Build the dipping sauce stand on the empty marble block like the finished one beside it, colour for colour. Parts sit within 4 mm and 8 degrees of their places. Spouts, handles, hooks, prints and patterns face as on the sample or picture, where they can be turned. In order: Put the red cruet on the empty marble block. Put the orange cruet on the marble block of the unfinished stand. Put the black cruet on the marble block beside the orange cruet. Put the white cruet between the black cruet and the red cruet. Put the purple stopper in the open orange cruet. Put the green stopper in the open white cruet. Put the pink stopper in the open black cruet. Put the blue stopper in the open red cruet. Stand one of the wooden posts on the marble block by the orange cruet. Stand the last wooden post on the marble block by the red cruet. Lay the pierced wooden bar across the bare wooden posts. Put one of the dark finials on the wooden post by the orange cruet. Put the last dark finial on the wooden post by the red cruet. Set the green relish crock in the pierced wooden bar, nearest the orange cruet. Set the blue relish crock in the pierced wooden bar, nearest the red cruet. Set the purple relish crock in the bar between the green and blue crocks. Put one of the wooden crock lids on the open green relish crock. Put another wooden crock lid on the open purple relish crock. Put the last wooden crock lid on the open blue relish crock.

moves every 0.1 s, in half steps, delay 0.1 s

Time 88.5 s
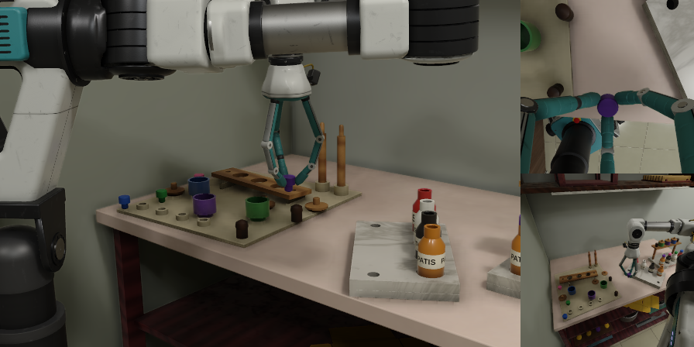C515 R513576546501600500531500405019t500485699i514508700m486508699e550504465

R608486400500538498500
R609488398498538500500
R608488400500540498500
R608488400500540498500e429488385
R608488400500540498500
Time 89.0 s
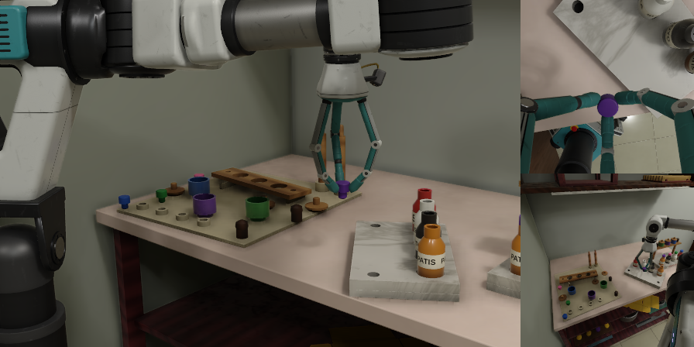C515 R533575529501600500508500400019t500485699i514508700m486508699e540500442

R610488400500538498500i481489492
R608488400500538498500
R603492407500536498500e449496443
R592496416500534498500e461502458
R567510436498526500500
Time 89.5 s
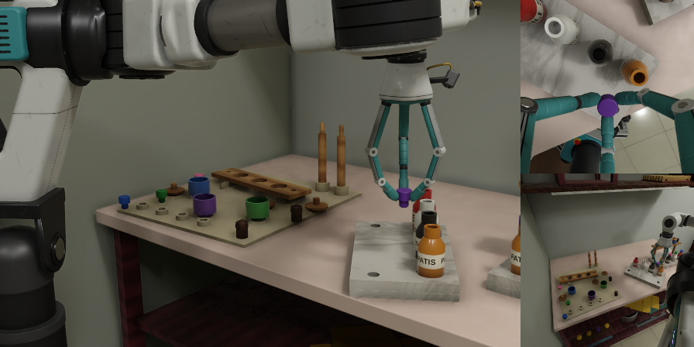C515 R556573508501600501480501402019t500485699i514508699m486508699e526498423

R542520459498520500500
R521520481
hold
R502504500500502498500
hold
